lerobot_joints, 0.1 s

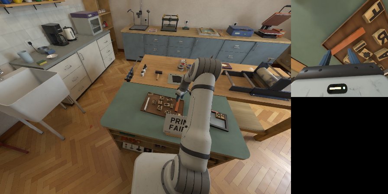R joints 12 49 88 0 43 -50, 655 -126 73, 0 0 -100, -62 78 0, 54. Torso joints 537. Base. Camera 4 154 769, 69 4 -73, 6 -100 0
{"j1.pos": 11.9, "j2.pos": 49.0, "j3.pos": 87.9, "j4.pos": -0.2, "j5.pos": 42.9, "j6.pos": -50.3, "grip.pos": 49, "t1.pos": 537.5, "forward.pos": 0.0, "left.pos": 0.0, "turn_left.pos": 0.0}

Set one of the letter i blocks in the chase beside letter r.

{"j1.pos": 5.8, "j2.pos": 50.6, "j3.pos": 84.5, "j4.pos": -0.2, "j5.pos": 44.7, "j6.pos": -38.1, "grip.pos": 49, "t1.pos": 537.5, "forward.pos": 0.1, "left.pos": 0.0, "turn_left.pos": 0.0}
